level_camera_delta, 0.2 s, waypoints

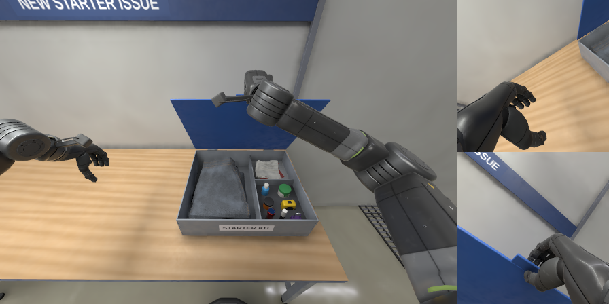R 67 167 511, 1 68 73, 0 -73 68, 14, tips 15 33 125, 21 62 126, 4 62 126, -12 62 122, -27 64 109. L -443 373 372, 1 100 0, 17 0 -99, 59, tips 15 -10 124, 21 -84 125, 4 -84 126, -12 -85 122, -28 -87 109. Base. Head 0 38. Camera 698, 0 62 79, 100 0 0

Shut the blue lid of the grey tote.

R500499516500500500499t500501499i500500500m500500500r500500500l500500500 L500500499500500500501t500500500i500500500m500500500r500500500l500500500 B486500500 E500500
